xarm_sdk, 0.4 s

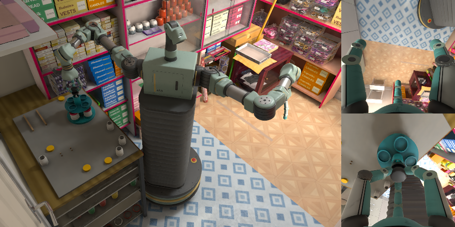R 107 -559 227, 0 0 -100, -86 51 0, 29, tips 0 -22 145, 20 12 145, -20 12 145. L 49 607 245, 0 0 -100, 0 -100 0, 142, tips 0 82 147, 71 -41 147, -71 -41 147. Base. Camera 1243 195 1270, -70 -11 -70, -17 98 3
right.set_servo_cartesian([107.2, -559.5, 226.6, 179.8, 0.0, -120.5])
right.set_gripper_position(176)
right.move_thumb(0.0, -22.1, 145.1)
right.move_index(19.9, 12.0, 145.2)
right.move_middle(-19.7, 11.5, 145.2)
left.set_servo_cartesian([49.0, 607.0, 244.5, 179.9, 0.1, 0.0])
left.set_gripper_position(850)
left.move_thumb(0.0, 82.0, 146.6)
left.move_index(71.1, -41.0, 146.5)
left.move_middle(-71.1, -41.0, 146.5)
base.move(0.0, 0.0, 0.0)

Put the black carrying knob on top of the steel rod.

right.set_servo_cartesian([107.8, -560.9, 223.9, 179.8, 0.0, -120.5])
right.set_gripper_position(88)
right.move_thumb(0.0, 5.2, 129.1)
right.move_index(-13.0, -7.9, 120.2)
right.move_middle(12.5, -9.2, 120.2)
left.set_servo_cartesian([49.2, 606.9, 244.5, 180.0, 0.1, 0.0])
base.move(0.1, -0.1, 0.0)
